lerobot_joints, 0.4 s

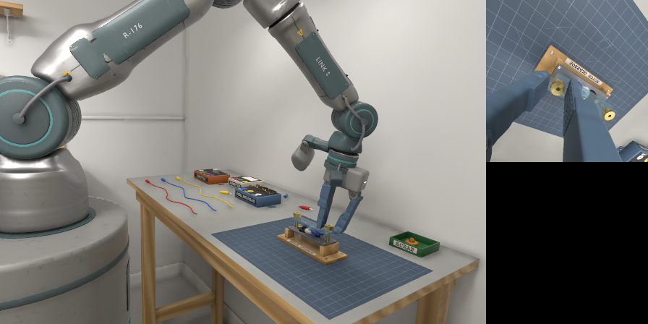R joints 16 44 93 11 49 -44, 590 -120 77, -6 17 -98, -35 92 18, 25. Torso joints 243. Base. Camera 35 -644 344, 52 84 -17, 85 -52 4
{"j1.pos": 15.7, "j2.pos": 44.2, "j3.pos": 93.1, "j4.pos": 10.9, "j5.pos": 49.3, "j6.pos": -44.4, "grip.pos": 28, "t1.pos": 242.7, "forward.pos": 0.0, "left.pos": 0.0, "turn_left.pos": 0.0}

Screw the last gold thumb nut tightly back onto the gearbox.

{"j1.pos": 13.1, "j2.pos": 45.8, "j3.pos": 89.9, "j4.pos": -0.1, "j5.pos": 54.6, "j6.pos": -91.8, "grip.pos": 28, "t1.pos": 242.7, "forward.pos": 0.0, "left.pos": -0.1, "turn_left.pos": 0.0}
